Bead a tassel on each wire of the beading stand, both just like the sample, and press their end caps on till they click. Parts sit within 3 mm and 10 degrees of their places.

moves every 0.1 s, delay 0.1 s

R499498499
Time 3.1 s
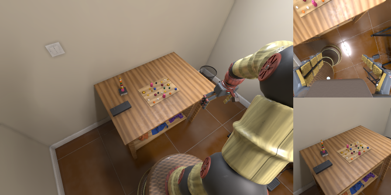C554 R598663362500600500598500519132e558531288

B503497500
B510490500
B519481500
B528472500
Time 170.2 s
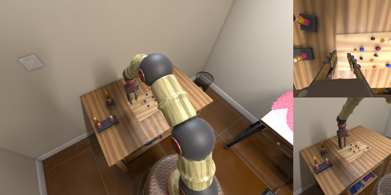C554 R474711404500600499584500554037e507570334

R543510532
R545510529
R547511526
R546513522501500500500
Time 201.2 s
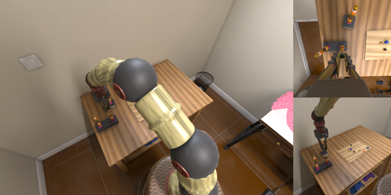C554 R432688371499600500584500554014e492556310

R501503499
R501504499
R501504499
R502504499
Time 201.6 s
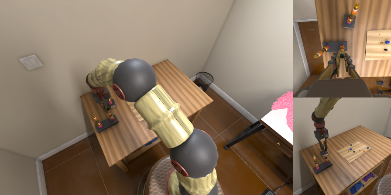C554 R432690371499600500584500554014e492557310

R502502499
hold
hold
R501507499
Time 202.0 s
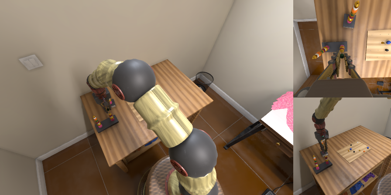C554 R432691371499600500584500554014e492557311

R501517499
R501526499
R501527500
R501521499
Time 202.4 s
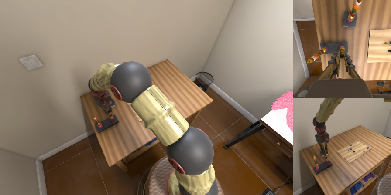C554 R432700371500600500584500554014e489561313

R501512499500500500512
R501503499
hold
hold
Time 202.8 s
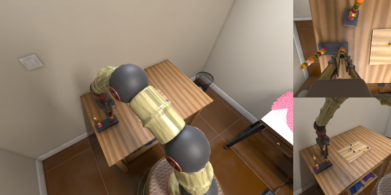C554 R432705371500600500584500554015e487565315

hold
hold
hold
hold
R506494492
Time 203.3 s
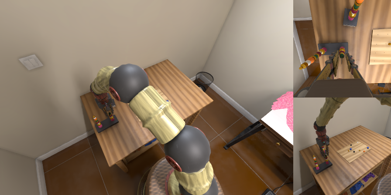C554 R432705371500600500584500554026e487565315

R512490484
R521483475
R530481470500499500507
R541484479500498500500
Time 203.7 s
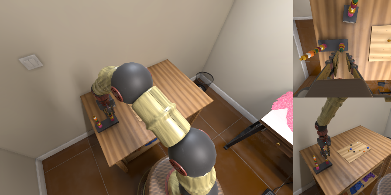C554 R438701364500600500584500554026e494556308

R550491492500496500500
R554500508499495500500
R554505518499494499500
R551509524500494499500
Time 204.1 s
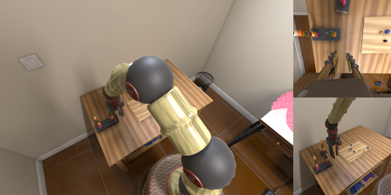C554 R455698362499600501581501559032e502551307

R549510527500494499500
R548512529500493499500
R546513531500493499500
R545515533501493499500
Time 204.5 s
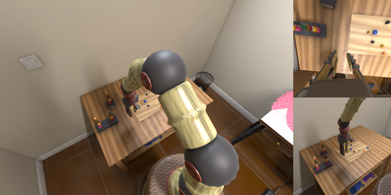C554 R478704374499600499574501567033e512554317

R544516534501493499500
R543517534501493499500
R542517535501493500500
R541519536501493500500
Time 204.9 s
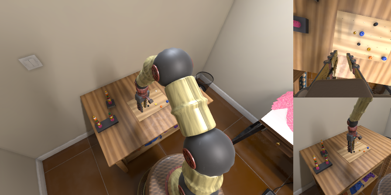C554 R493710386500600499568501573033e517559324

R540520536501494499500
R537521535501495499500
R534521532501495499500
R527520526501496500500
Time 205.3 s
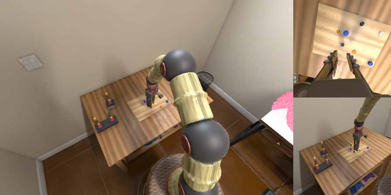C554 R511720403500600499561501579033e526571338

R520518519
R511514510
R505511503
R501506500
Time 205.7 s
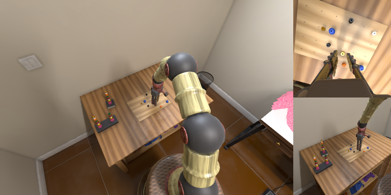C554 R517727409499600499559501581033e528576343

hold
hold
hold
hold
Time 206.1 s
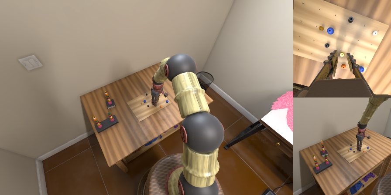C554 R518729409500600500559500581033e528578344

hold
R500499500
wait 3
R501499499
R501501499
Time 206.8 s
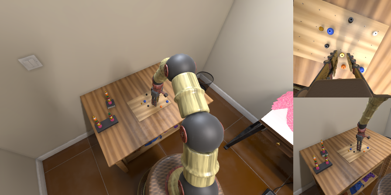C554 R517729410500600500559500581033e528578344

R501503499
R501504499
R501505499
R501505498
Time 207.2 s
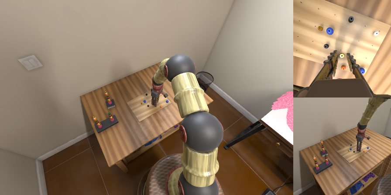C554 R518732410500600500559500581033e528579345

R501504498
R501502499
R501501499
R501498499
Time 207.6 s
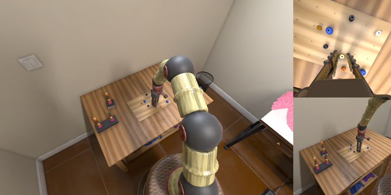C554 R518733409500600500559500581033e528580345

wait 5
R501498499500500500479
hold
hold
R500499500
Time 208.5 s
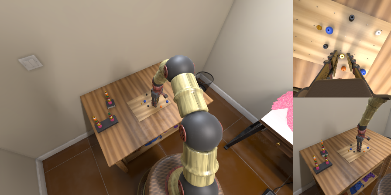C554 R518733409500600500559500581033e528580345

hold
hold
R501498499
hold
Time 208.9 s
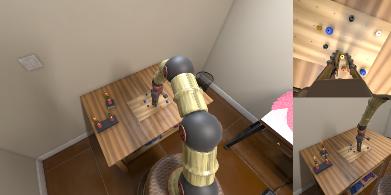C554 R517733409500600500559500581019e528581345

hold
R501498499500500500490
hold
hold
hold
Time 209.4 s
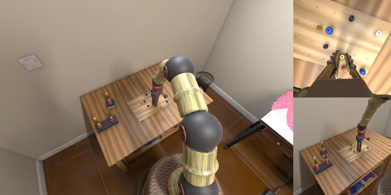C554 R518733409500600500559500581019e528580345

hold
hold
R500490499
R497481497
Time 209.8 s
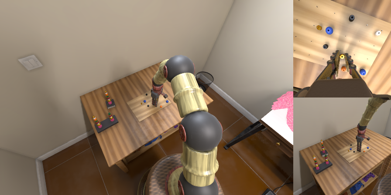C554 R518733409500600500559500581018e528580345

R487470493
R477466488500502500500
R468464486500504500500
R463466483499505500500
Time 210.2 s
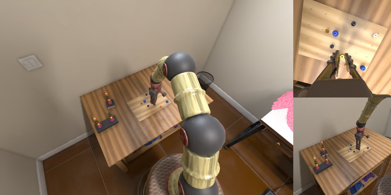C554 R511721406500600501560500580018e524570337

R460469481499505500500
R459471481500505500500
R458473480500506501500
R457474480499506501500
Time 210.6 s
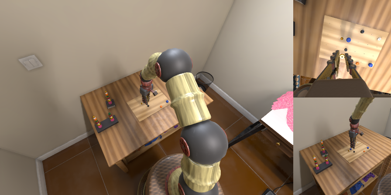C554 R494709399501600501566499575018e516562328

R457476479499507501500
R457477480499507501500
R456478480499507501500
R455478480500506500500
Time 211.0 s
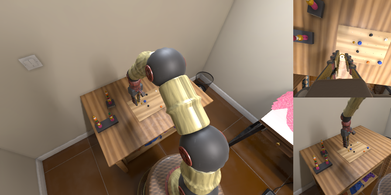C554 R478700392500600500572499569018e511558323

R455479479500506500500
R455481479500506501500
R455482479499506501500
R455484479499506501500
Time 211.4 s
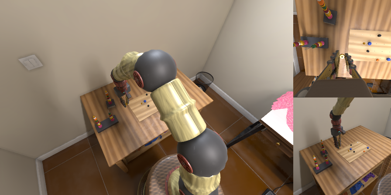C554 R459692383501600501578499562018e504555316

R457487479500505501500
R460490480500504501500
R467494484
R474497488500501501500
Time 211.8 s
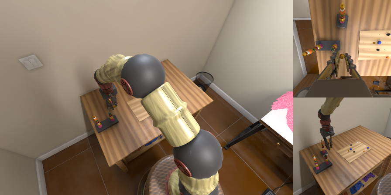C554 R440687375501600501583499556018e496555311

R484501491
R491502494
R497501497
R500500499
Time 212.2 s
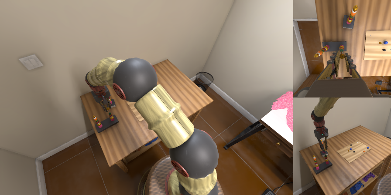C554 R432688371500600500583500555018e492556310

R501500499
hold
hold
hold
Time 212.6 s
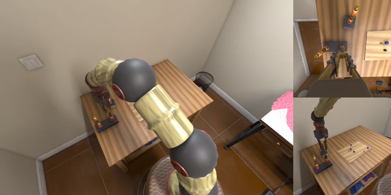C554 R432689371500600500583500555018e492557310

R501499500
R501500500
R502502500
R502503499
R501504499
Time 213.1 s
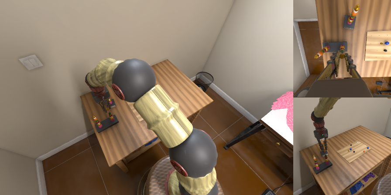C554 R432689372500600500583500555018e492557310

R501504499500501500500
R501504499
R501502499500500500500
hold
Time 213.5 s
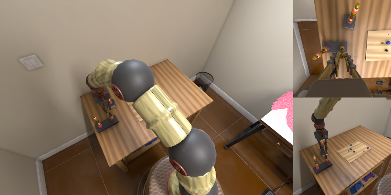C554 R432692371500600500584500555018e491558311

hold
hold
hold
R502505499
R502512499
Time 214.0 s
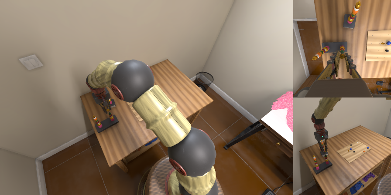C554 R431692372500600500584500555018e491558311

R501517499
R500516500
R501513499
R502508499500500500512
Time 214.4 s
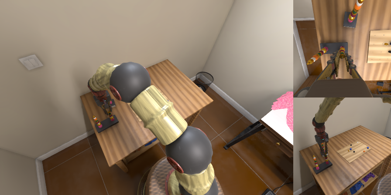C554 R432700371500600500584500555018e489562313

hold
hold
R501498499
hold
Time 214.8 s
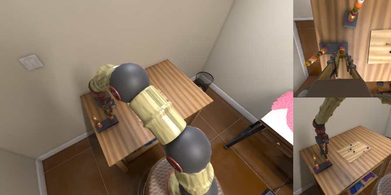C554 R432701371501600500584500555019e488563314

hold
hold
hold
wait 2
R506494492
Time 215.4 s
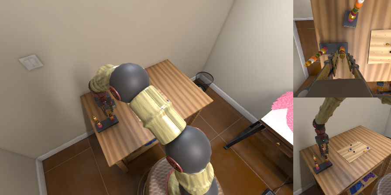C554 R432701371500600500584500555031e488563314

R511489484
R520482474
R528477468500500500503
R538477474500501500500
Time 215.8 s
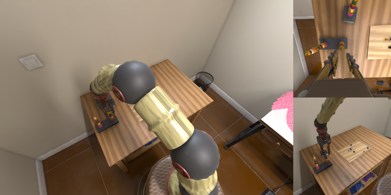C554 R439695362500600500584500555031e495555306

R545481486
R549489505499502500500
R550496520499502500500
R549502530499503499500
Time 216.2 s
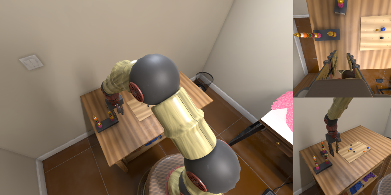C554 R455691362499600500585501553034e503548304

R547506533500503499500
R545510534500503499500
R545512534
R545513534501502499500
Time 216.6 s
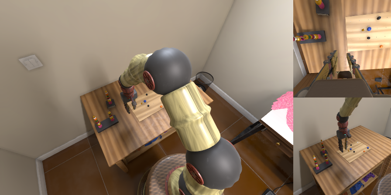C554 R474694375499600499587501550034e511549310

R545515533501503499500
R545517532501503499500
R545519530501503500500
R546520528501503500500
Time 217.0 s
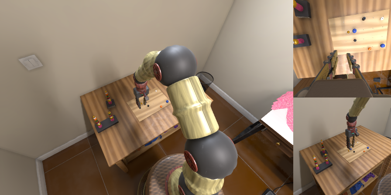C554 R492701388500600499589501547034e517554320

R547522526501503499500
R547524523501502499500
R547525520501502499500
R546526515501502499500
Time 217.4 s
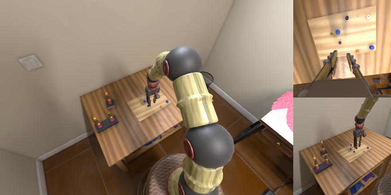C554 R513713399500600499590501543034e527563332

R543526510501502500500
R535524506
R527521503
R515516500
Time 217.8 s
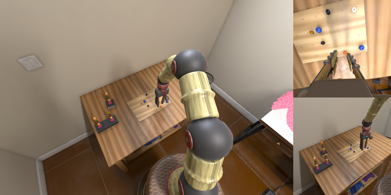C554 R527723403499600500591501541034e534570339

R506511499
R500506499
hold
R500499499
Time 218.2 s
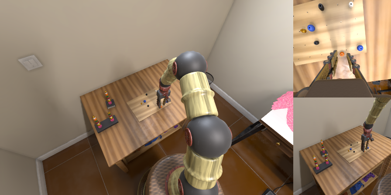C554 R529727403500600500591500541034e535573340

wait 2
R501500499
R500502499
R500503499
R500504499
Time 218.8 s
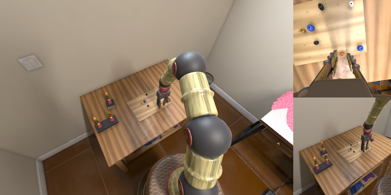C554 R528728403500600500591500541034e534573341

R501504499
R501505499
R501504499
R500504499
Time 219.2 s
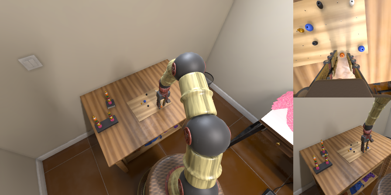C554 R529730402500600500591500541034e534575342

R500503500
hold
R501500499
R501499499500500500478
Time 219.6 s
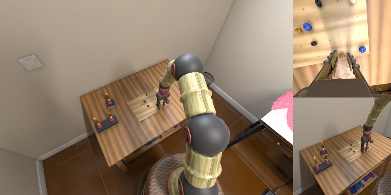C554 R528732403500600500591500541034e534576342

hold
hold
hold
hold
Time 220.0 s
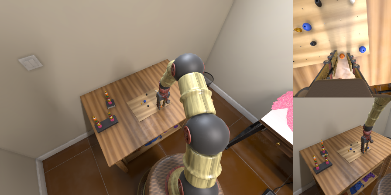C554 R529732403500600500591500541031e534576342

hold
hold
hold
hold
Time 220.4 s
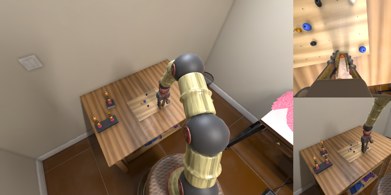C554 R529732403500600500591500541018e534576342

R500498499500500500492
hold
hold
hold
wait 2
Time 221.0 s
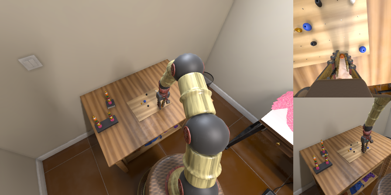C554 R528732402500600500591500541017e534576342

R498492499
R494484497
R482476493
R470473489
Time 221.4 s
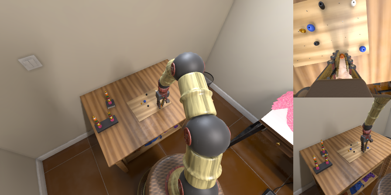C554 R526728402500600500591500541017e533574341

R460471486500499500500
R456471484499498500500
R454472484499497500500
R453473484
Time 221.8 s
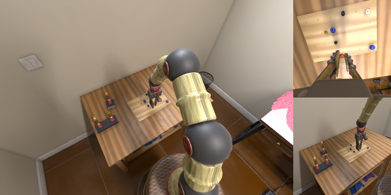C554 R510717397501600500590499543017e526566334

R453473484500497501500
R453473484500497501500
R453474483500497501500
R453476483499497501500
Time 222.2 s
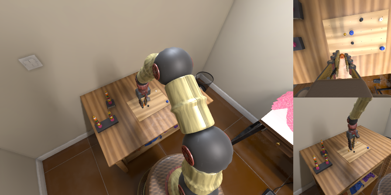C554 R490706390501600501589499546017e517559325

R452476484499497501500
R452476485499497501500
R451477484500497501500
R452479482
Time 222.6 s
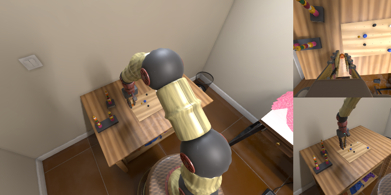C554 R467696383501600500586499551017e507554316

R451479483500498500500
R451480484499497500500
R453484484
R455486485500498501500
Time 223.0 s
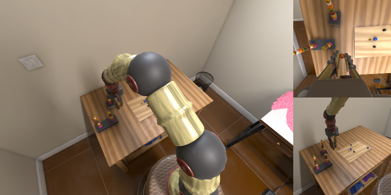C554 R449689377501600500585499553017e501554313

R463491486
R471494489
R481499493
R489502495
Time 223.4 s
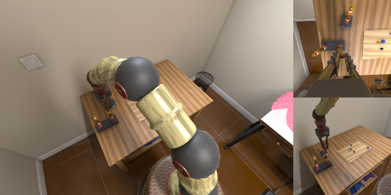C554 R434686372501600500584499554017e494555310

R496502497
R499500499500500501500
hold
R502499499
